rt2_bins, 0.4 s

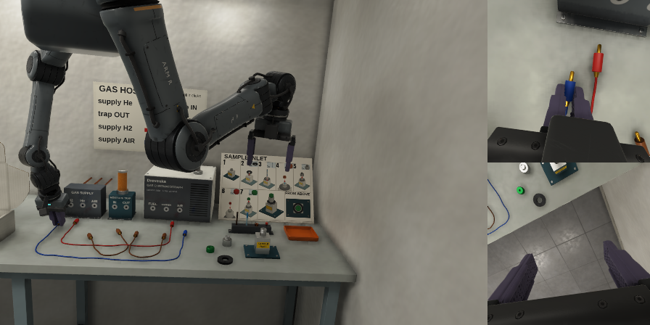R 461 -27 1169, 2 9 -100, 81 -59 -4, 94. L -74 537 831, 16 37 -91, 92 -39 0, 13. Base. Camera -17 -841 1373, 43 88 -21, 90 -43 8

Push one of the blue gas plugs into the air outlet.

0 128 128 128 128 128 128 0 169 137 151 128 128 133 255 128 128 128
